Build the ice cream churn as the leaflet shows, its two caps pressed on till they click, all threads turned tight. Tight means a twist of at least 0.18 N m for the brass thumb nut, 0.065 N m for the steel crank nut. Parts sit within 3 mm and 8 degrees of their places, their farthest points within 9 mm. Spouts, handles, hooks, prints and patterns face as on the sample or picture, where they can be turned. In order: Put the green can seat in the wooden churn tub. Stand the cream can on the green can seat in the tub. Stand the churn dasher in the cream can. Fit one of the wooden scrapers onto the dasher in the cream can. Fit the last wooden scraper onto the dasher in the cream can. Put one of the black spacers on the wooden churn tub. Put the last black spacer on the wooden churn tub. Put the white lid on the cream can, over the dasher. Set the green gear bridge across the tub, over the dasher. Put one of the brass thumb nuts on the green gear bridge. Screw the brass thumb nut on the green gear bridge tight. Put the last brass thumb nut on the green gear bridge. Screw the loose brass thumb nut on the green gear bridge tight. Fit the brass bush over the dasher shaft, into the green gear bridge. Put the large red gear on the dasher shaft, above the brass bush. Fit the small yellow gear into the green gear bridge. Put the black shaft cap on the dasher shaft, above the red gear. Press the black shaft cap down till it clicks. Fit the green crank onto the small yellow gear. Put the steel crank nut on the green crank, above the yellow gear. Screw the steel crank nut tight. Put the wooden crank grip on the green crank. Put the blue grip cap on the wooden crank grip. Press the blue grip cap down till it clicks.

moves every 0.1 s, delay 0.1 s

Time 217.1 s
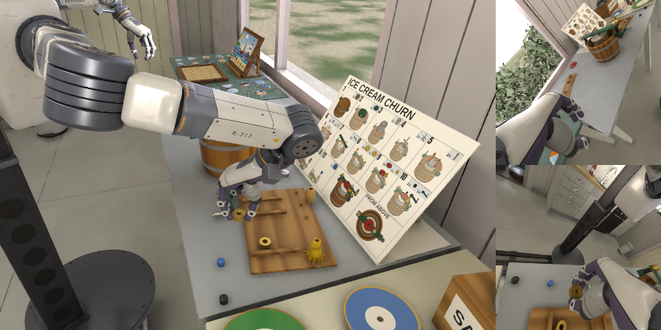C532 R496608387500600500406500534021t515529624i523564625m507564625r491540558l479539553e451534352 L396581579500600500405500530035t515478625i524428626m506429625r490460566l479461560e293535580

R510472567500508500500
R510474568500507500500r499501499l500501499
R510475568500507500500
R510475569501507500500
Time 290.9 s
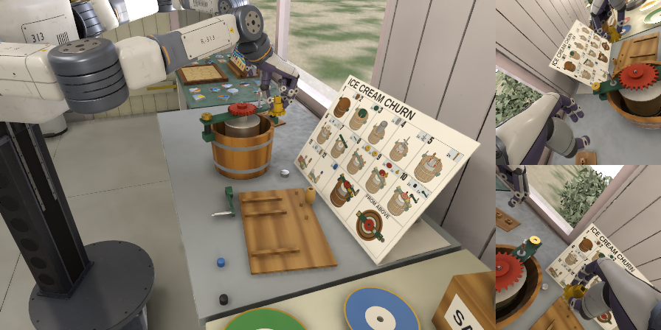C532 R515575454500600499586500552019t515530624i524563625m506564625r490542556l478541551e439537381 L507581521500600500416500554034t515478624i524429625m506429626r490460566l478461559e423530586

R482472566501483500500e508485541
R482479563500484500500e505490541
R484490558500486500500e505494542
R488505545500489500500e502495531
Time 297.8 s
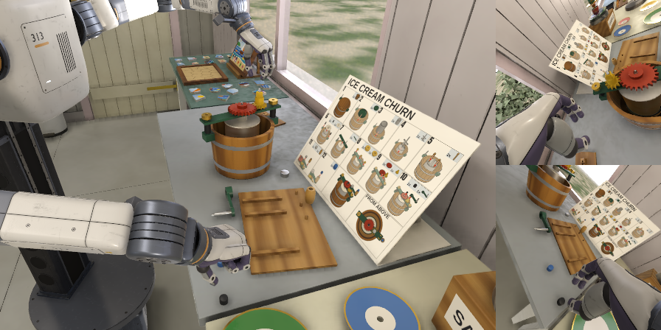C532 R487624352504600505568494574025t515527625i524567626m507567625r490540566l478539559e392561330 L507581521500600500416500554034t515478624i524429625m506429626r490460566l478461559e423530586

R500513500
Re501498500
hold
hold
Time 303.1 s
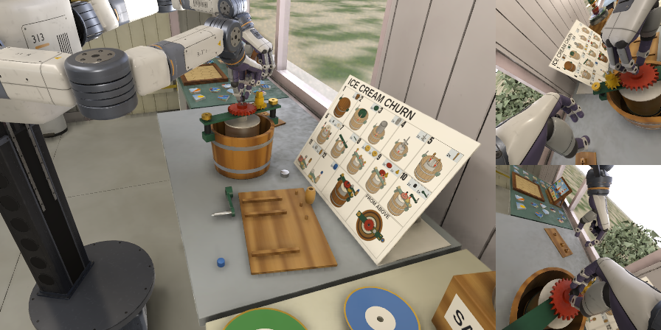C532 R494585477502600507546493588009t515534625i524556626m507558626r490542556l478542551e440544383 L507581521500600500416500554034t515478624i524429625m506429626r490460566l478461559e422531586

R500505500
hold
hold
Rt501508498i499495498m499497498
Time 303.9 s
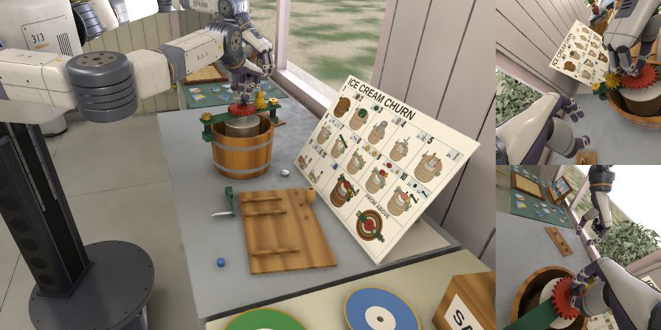C532 R494586477502600507546493588012t515532625i525558626m506559625r490543556l478542551e440545383 L507581521500600500416500554034t515478624i524429625m506429626r490460566l478461559e422531586

Rt500495500i500508499m500505500r500498503l500498504
Rt500499500i499505499r500497504l500499503
Rm500501500r500498506l501498506
R500499500499500500500t500502500i499500500
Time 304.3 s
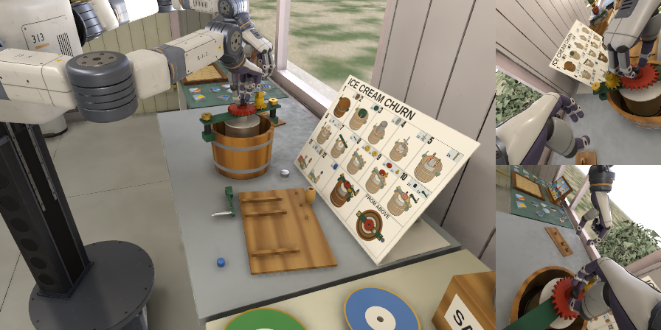C532 R494586477502600507546493588022t515528625i524565625m507564625r490541559l478540554e440545383 L507581521500600500416500554034t515478624i524429625m506429626r490460566l478461559e422531586

R500494500496500501500i500499500l500500503
R500488500494500502500r500500502l500500502
R500489501495500502500r500500502
Rr500500502
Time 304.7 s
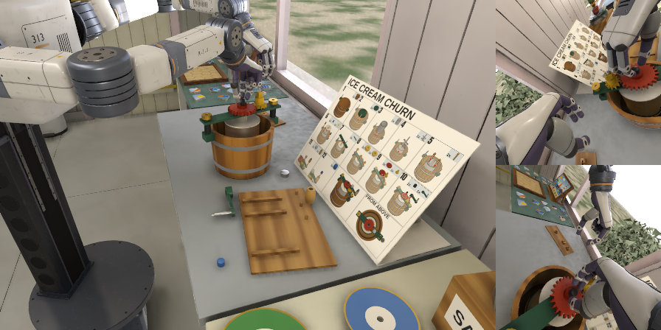C532 R494583477501600502547498588020t515530625i524564625m507564625r490540564l478539558e440541386 L507581521500600500416500554034t515478624i524429625m506429626r490460566l478461559e422531586

Rr500500502l501500501
Rt500506500i500496500m500495500
hold
Rt500506500i500496500m500495500
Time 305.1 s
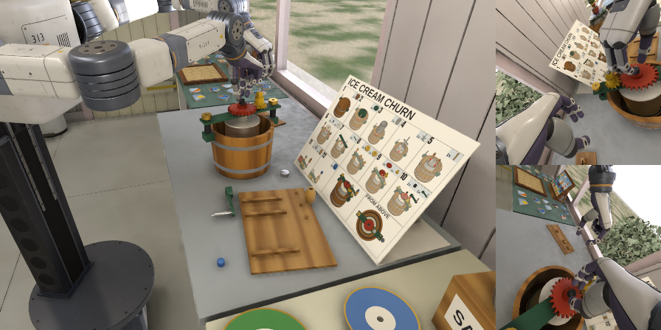C532 R494583477500600501547499589015t515533625i524562625m507562625r490540566l479539559e441541386 L507581521500600500416500554034t515478624i524429625m506429626r490460566l478461559e423531586

Rt500505500i500496500m500494500
Rt500505500i500496500m500495500
Rt500505500i500495500m500494500
Rt500505500i500495500m500495500
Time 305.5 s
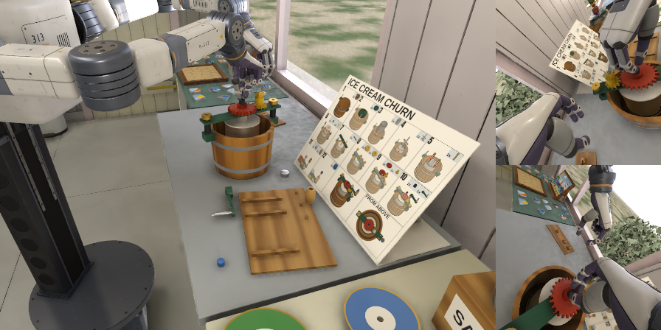C532 R494583477500600501547499589004t515538625i524557625m507556626r490540566l479539560e441541386 L507581521500600500416500554034t515478624i524429625m506429626r490460566l478461559e422531586

R500502500i500495500
R500504500t500505498i499498499m499497498
R500506500t502519492i498492496m499491495r500500498l500500498
R500507500t504534482i496485493m498484491r500500497
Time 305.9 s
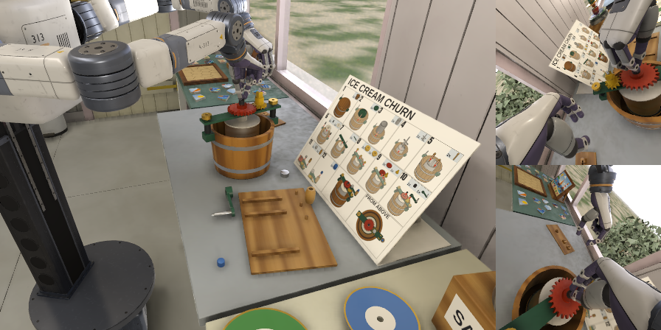C532 R494583477500600501547499588000t515542625i524552625m506551625r490540566l479539560e441541386 L507581521500600500416500554034t515478624i524429625m506429626r490460566l478461559e422531586

R500508500t506542474i495480490m498480488l500500497
R500510500t505536479i496483492m498484490r500500497
R500512500t504530483i496485493m498488492r500500497l501501498
R501514500t503525487i497488494m499490494r500500497l501501498
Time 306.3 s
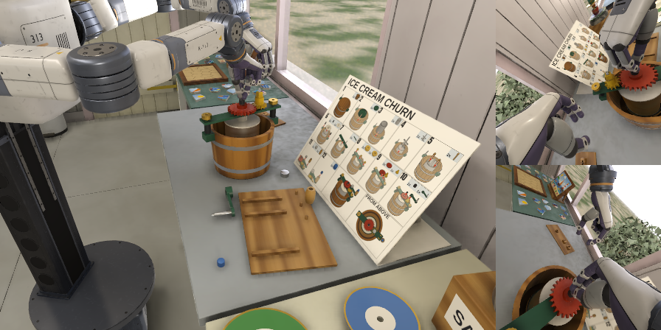C532 R494584477501600502547498589000t515546623i522552625m506547623r490540562l479539556e440542386 L506581521500600500416500554034t515478624i524429625m506429626r490460566l478461559e423531586

R502515499t503522490i500488495m499492496r500501498l500501498
R503517499t503523489
Rt502517492i500490496m500494497 L503502501500500500500
R503516501t501510496i499493498m501498499 L503502501
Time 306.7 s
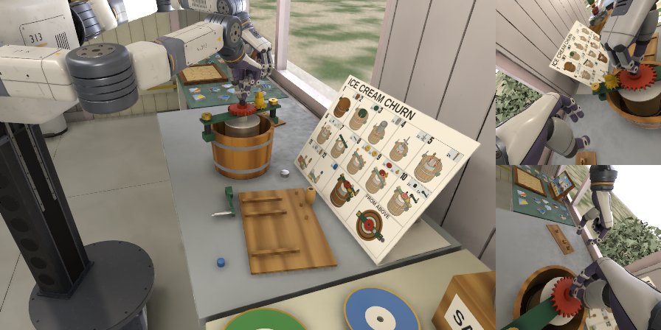C532 R494584477501600502547498588000t515548623i524553625m504546623r490541560l479540554e440543386 L506581520500600500416500554034t515478624i524429625m506429626r490460566l478461559e423531586

Rt500504498i499496498m501501500r499500501l500500501
Rt500503499i498497499m500501501r499500502
Rr500500502l500499502
Rr500500502
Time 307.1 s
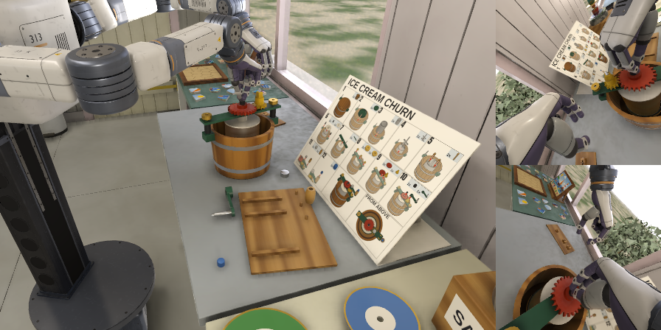C532 R494584477501600501547498588000t516546623i524554626m505546623r490541561l478540555e440543386 L506581520501600500416500554034t515478624i524429625m506429626r490460566l478461559e422531586

R502510502e501499502
R502500502
R502495502499499501500t499503499i499497499m501503501
Rt499495500i500503499m501509501r500500502l501500502
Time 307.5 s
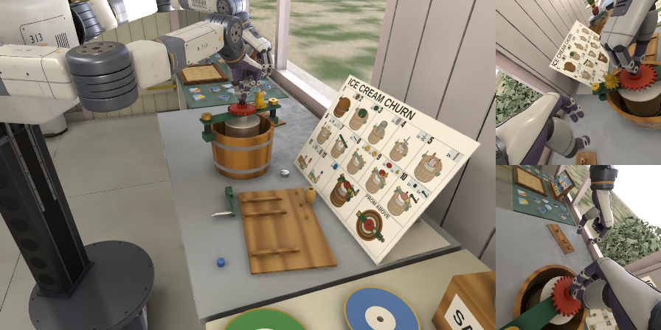C532 R494584477500600501547499589000t516546623i524554626m505546624r490541562l478539556e441541386 L506581521500600500416500554034t515478624i524429625m506429626r490460566l478461559e422531586

Rt499486501i501510500m501516501
Rt498483501i501510500m500517502r500499503
Ri500507500m500511501r500500502l500500502
R500500500
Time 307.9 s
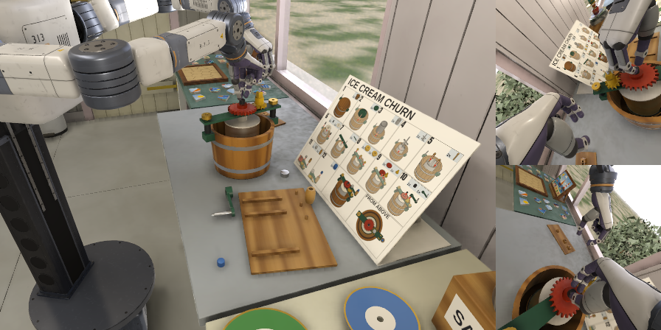C532 R494583477500600500546500589016t515533624i524563626m506563625r490540565l479539558e441541386 L506581521500600500416500554034t515478624i524429625m506429626r490460566l478461559e422531586

Rr500500501
hold
R500502500
R500507500
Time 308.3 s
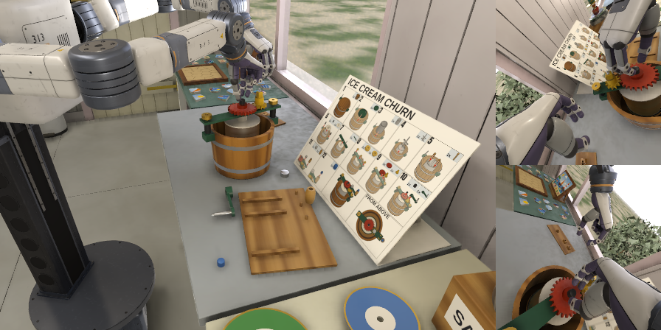C532 R494583477500600500546500589021t515529624i524565625m506565625r490540566l479539560e441541386 L507581521500600500416500554034t515478624i524429625m506429626r490460566l478461559e422531586

R500511500
R500512500
R500508500
R500504500
